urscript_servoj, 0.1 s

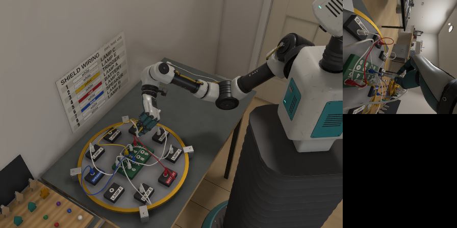R joints 29 14 94 75 -95 -119, 552 -127 206, 64 46 -61, -56 83 4, 0, tips 16 36 124, 16 58 126, 7 45 62, -10 43 56, -22 42 51. Torso joints 434. Base. Camera 484 681 1142, -5 -69 -72, -100 7 0
servoj([0.5094, 0.2530, 1.6345, 1.3130, -1.6620, -2.0717])
rq_move(255)
set_thumb([0.016, 0.036, 0.124])
set_index([0.016, 0.058, 0.126])
set_middle([0.007, 0.045, 0.062])
set_ring([-0.010, 0.043, 0.056])
set_little([-0.022, 0.042, 0.051])
set_torso([0.434])
set_base([0.000, 0.000, 0.0000])

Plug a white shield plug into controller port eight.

servoj([0.4960, 0.1992, 1.5195, 1.2537, -1.6122, -2.2468])
set_thumb([0.019, 0.060, 0.114])
set_index([0.021, 0.034, 0.115])
set_middle([0.006, 0.045, 0.063])
set_base([0.000, 0.000, 0.0002])
